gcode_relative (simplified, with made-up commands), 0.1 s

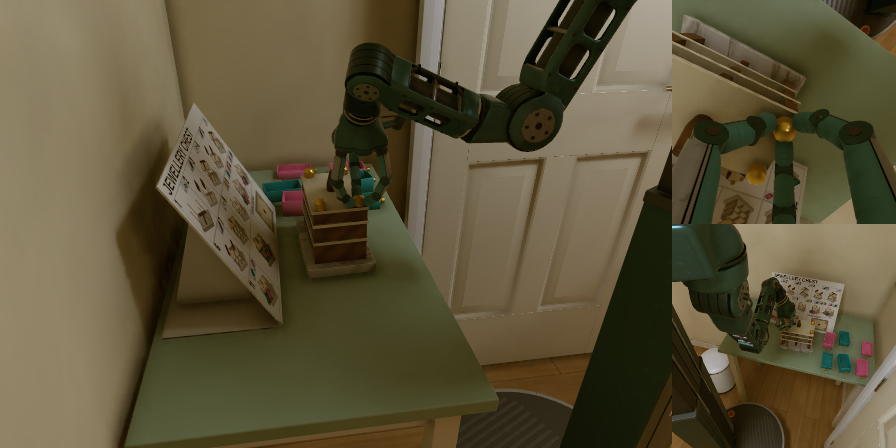R 305 319 952, 0 0 -100, -90 43 0, 18, tips 0 -17 152, 15 9 152, -16 9 152. Base. Camera -321 776 1331, 73 -48 -49, -55 -83 -1

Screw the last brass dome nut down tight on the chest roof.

G91 G1 X1.3 Y0.5 Z0.4 A0.1 B0.1 C11.8 S21.3
M100 (thumb) 0.0 -2.2 0.6
